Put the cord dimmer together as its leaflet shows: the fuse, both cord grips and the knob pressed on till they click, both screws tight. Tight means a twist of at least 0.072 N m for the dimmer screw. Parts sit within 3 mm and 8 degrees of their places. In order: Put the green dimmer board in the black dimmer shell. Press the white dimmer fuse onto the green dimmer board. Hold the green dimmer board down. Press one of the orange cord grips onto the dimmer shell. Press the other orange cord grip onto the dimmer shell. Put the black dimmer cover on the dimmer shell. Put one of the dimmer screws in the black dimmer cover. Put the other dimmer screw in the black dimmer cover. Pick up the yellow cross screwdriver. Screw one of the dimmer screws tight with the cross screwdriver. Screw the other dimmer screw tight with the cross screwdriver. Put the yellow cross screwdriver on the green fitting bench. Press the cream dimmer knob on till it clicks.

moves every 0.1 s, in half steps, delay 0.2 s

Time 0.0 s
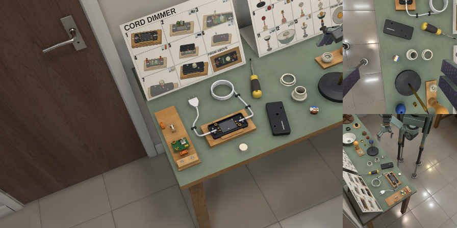C554 R585673405477596512473481595120e672667390

hold
B501503502
B503510507
B506520513
B508528518
B509533522
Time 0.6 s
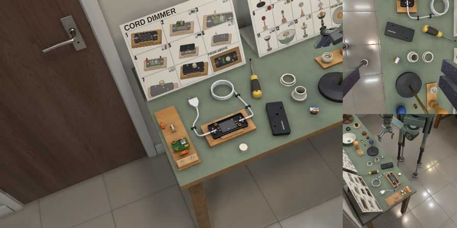C554 R578673399476596512471481594120e667667387

B509534523
B508530520
B506523515
B503514509
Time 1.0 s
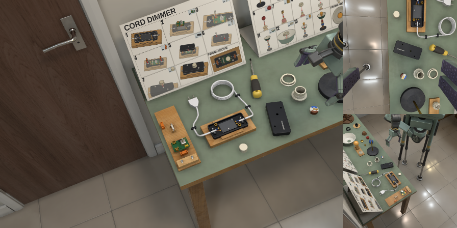C554 R564672385476596511465481592120e652667378

hold
hold
hold
hold
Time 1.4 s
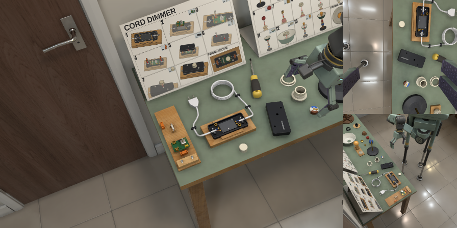C554 R561673381476596510464481591120e649667375

hold
hold
R480510502505508497460e504460485
R453522503507516493460e497420478
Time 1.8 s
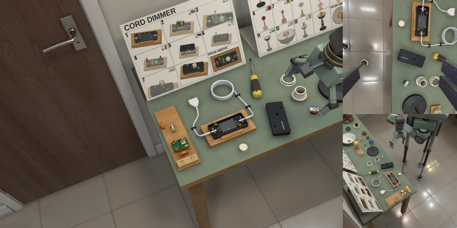C554 R561673382475596510464481591120e649667375

R433532505507522493460e475414493
R420538507508526497460
R412542507506528501460
R409544505503530505460e425466547
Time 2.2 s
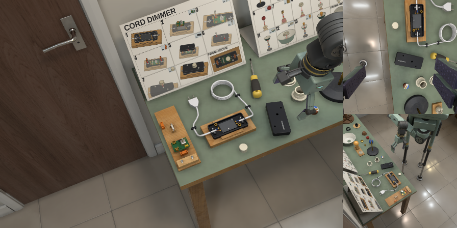C554 R548679383482597518477478595097e644651374

R406544505501530509460e419490559
R404544506498528511460e420500556
R403544504495528513460e421506550
R407542503493526515466e419526552
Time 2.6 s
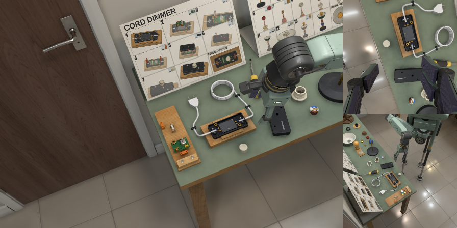C554 R528688383483596522499478597060e626646385

R406542505493526515500e417538553
R407544506493528515500e418526540
R406544505493528515500e422512528
R406544505493528515500e421512523
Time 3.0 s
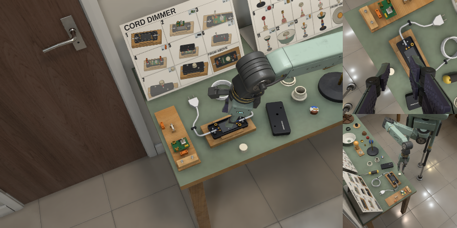C554 R508698384479596520521484596026e608651394

R406542505492526513500
R407542506492526513500
R407544506494528512500
R406544505494528512500
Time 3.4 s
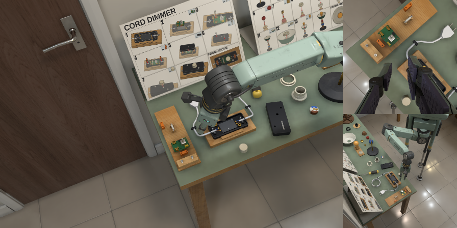C554 R488707385474595519541493591026e590654398

R415540503494524509500
R427536504497522507500
R451530503499516506500
R470526502499508503500
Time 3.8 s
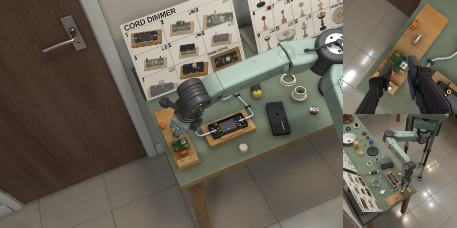C554 R468716386473594521559499581026e573657399

R487516502
hold
hold
R502500499
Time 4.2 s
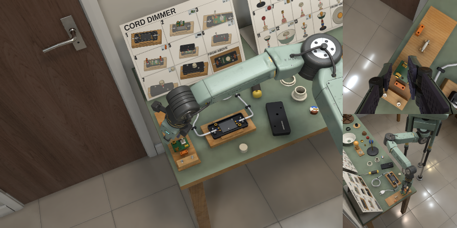C554 R466719386473594521560500580026e569659399

R503502501500502500500
R519508506
R535516512
R535522512
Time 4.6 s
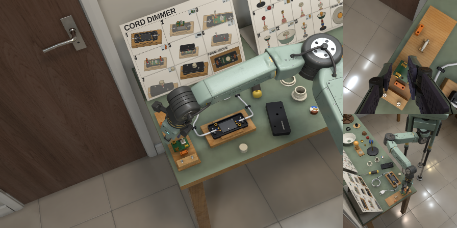C554 R467720387473594521561500579026e571659399

R527524511
R513524505
R506522501
R502516499
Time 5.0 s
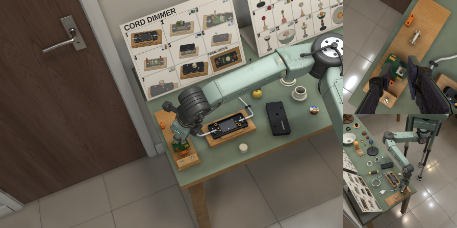C554 R473725389473594521561500579026e577662400

R500508500
hold
hold
R500500500501500502474
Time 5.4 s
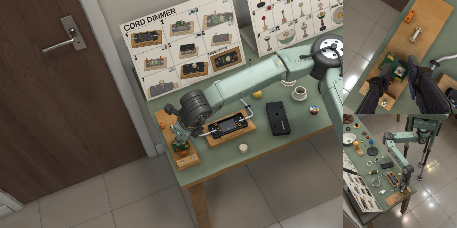C554 R473727389473594521561500579026e577663401

hold
hold
hold
hold
hold
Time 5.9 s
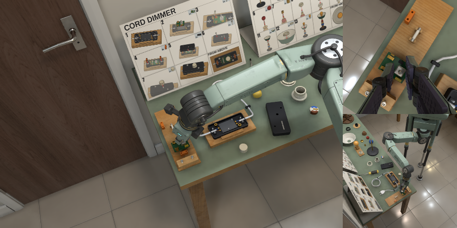C554 R473727389472594522561500579011e577663401

hold
hold
hold
hold
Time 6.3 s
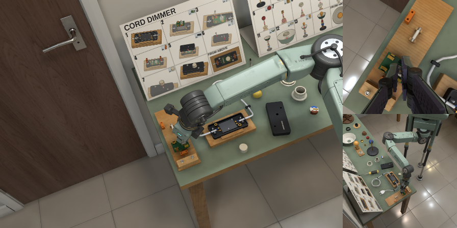C554 R473727389472594522561500579005e577663401

hold
hold
R507476503
R519456506
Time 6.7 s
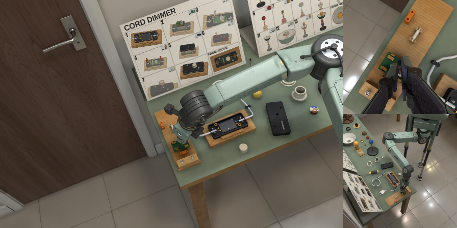C554 R473727389472594522561500579005e577663401

R550456516
R579472526
R596482533
R600488532
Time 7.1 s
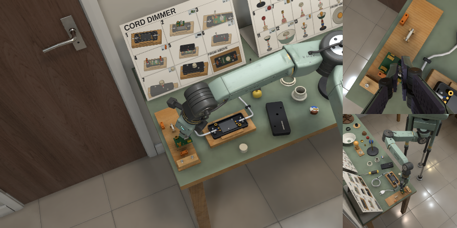C554 R483719392472593522561500579005e589659400

R600490532
R598492532
R589502530
R570514524500502500500
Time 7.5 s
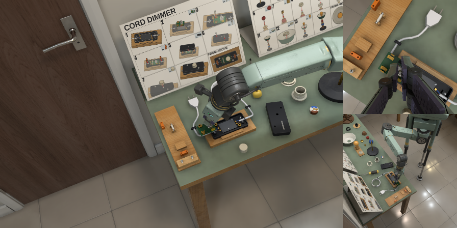C554 R502717399472593522561500579005e612659396

R542526515
R516532506
R503522501
R500508500
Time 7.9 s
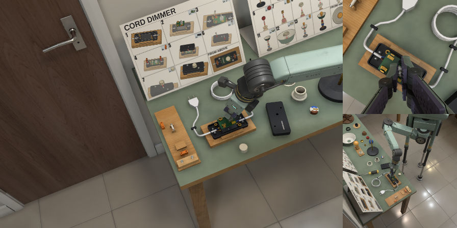C554 R515720403472593522562500579005e623663392

hold
hold
hold
R500502500499498498500
R498504501
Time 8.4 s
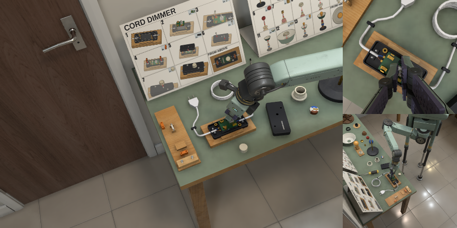C554 R515722404472593522562500579005e623663393

R498508501
R500508500
R500508500
R500508500
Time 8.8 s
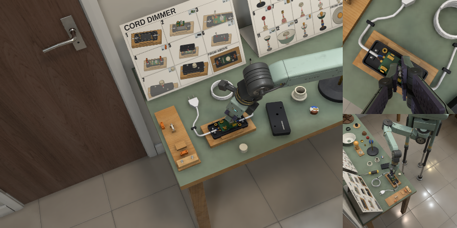C554 R515724404473594521561500579005e622664393

R500506500
R500504500
R500504500
hold
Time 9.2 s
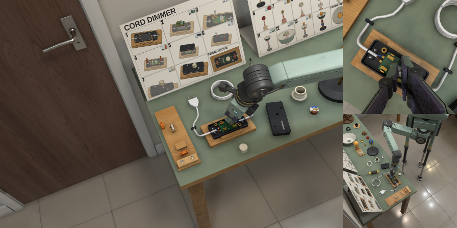C554 R515725404473594521561500579005e622664393

hold
R500502500500500500510
hold
hold
hold
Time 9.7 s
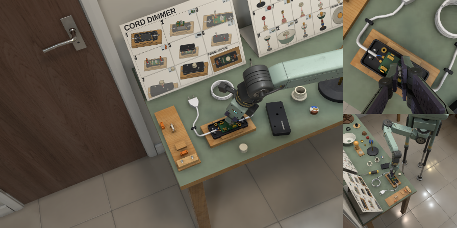C554 R515725404473594521561500579009e622665393

R500494500
R500474500501500497500
R496454501503498493526
R472452502506484488500
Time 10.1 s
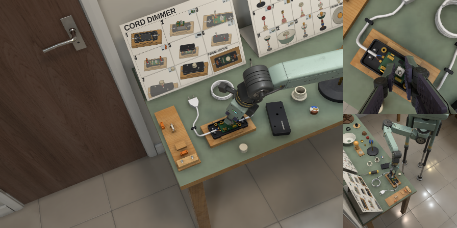C554 R515724404473594521561500579016e622663393

R445464504509470484500
R420486507511456485500
R404504509515446487500
R399514509512444489500
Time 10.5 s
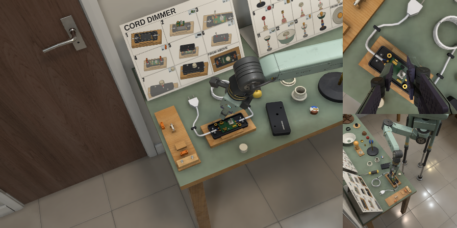C554 R506715404478595523547490588030e608657396

R396516509507442485500
R398516508498442480500e381524515
R400518506492440474500
R411522506486448473500
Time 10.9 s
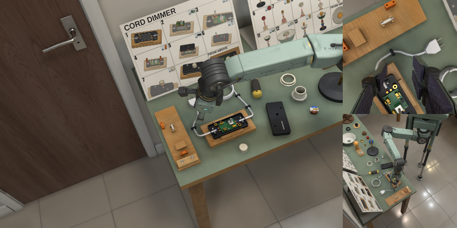C554 R482718406481597517499482598042e584660400

R425526504483456473500
R455530502485472479500
R483532500491488487500
R497520502495498493500
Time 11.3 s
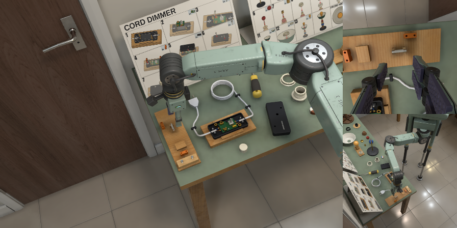C554 R467723406496600503467496594042e558665397

R501506502
hold
R500502500
hold
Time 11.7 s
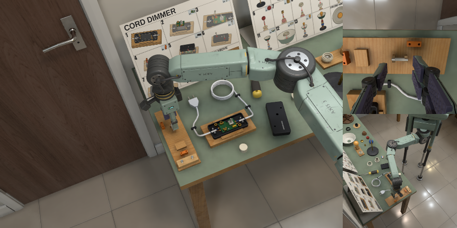C554 R466726406501600500465501594042e556667397

R500500500
R500506500
R500520500
R500528500500498500500
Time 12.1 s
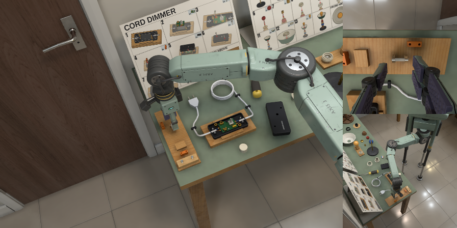C554 R466726406500600500465500594042e556667397

R500524500
R500516500501500502500
R500508500
R500504500
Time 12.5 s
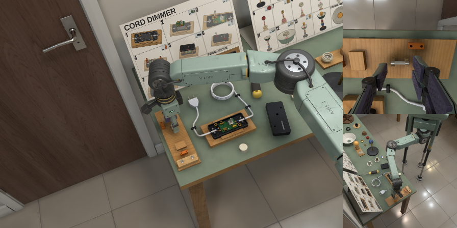C554 R466731406500600500464500593042e556669397

hold
R500500500500500500478
R500500500
hold
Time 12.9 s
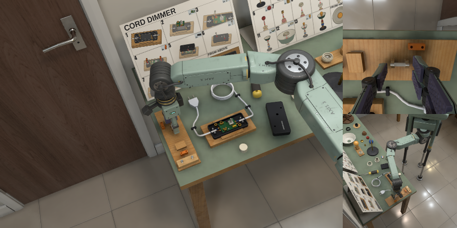C554 R466732406500600500464499593042e556670397

hold
hold
hold
hold
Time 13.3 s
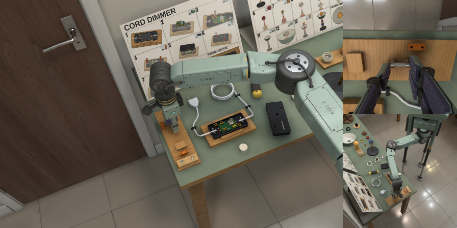C554 R466732406500600500464499593031e556670397

hold
hold
hold
R504478499
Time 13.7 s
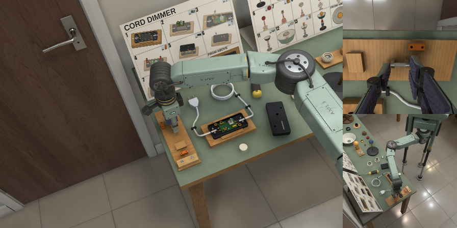C554 R466732406500600500464499593031e556670397

R516458499
R543456495
R569466491
R586474491
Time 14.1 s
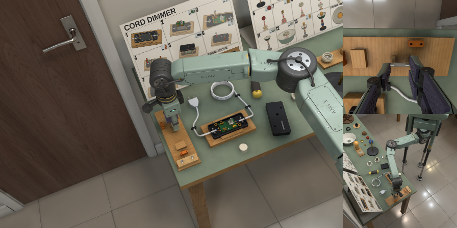C554 R470726406499600501464499593031e561666398

R591478488
R596480487
R596480487
R592482489
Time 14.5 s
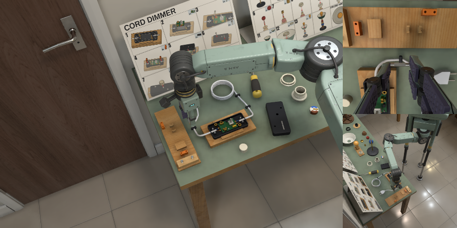C554 R487721404499600501464499593031e581662401

R587486488
R566508490
R543530495
R523540498
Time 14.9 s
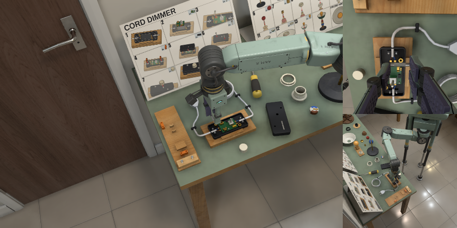C554 R507719402499600501464499593031e598660399

R507534500
R500520500
hold
hold
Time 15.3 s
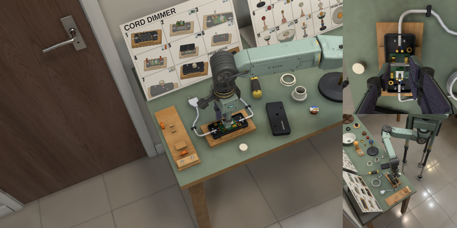C554 R510725402500600500465500593031e601663400

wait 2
R500502500
R502504499
R502506499
R500508500
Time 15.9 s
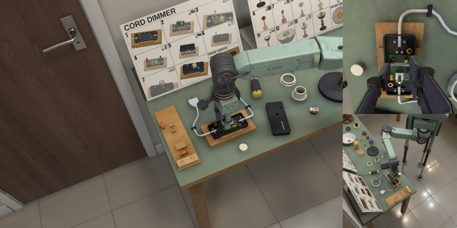C554 R510726402500600500464499593031e601663400

R500508500
R499508498
R499508498
R500510500
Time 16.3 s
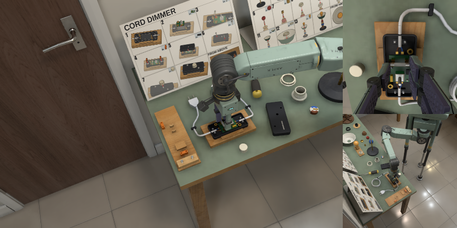C554 R510727402500600500464499593031e601664400

R500510500
R500512500
R500512500499500498500
R500512500
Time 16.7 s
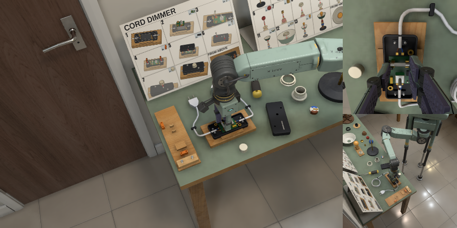C554 R510728401499600501464499593031e601664400

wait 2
R500506500
R500502500
R500500500
R500498500
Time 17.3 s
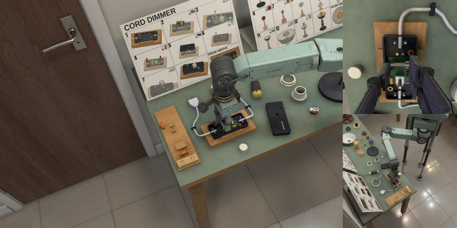C554 R510728401500600500464500593031e600664400

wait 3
R500500500500500500510
R500500500500500500507
hold
hold
